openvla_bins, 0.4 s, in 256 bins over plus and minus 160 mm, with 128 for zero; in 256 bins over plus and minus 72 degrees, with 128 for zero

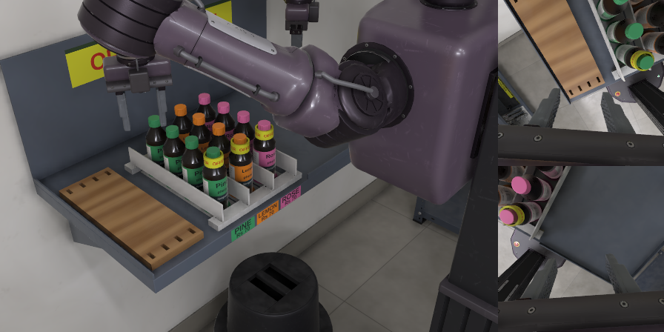R 107 -254 1266, 2 83 56, 12 -55 82, 64. L -189 -82 1021, 2 83 56, 97 -14 18, 54. Base. Camera 743, -2 -83 -56

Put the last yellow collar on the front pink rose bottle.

done
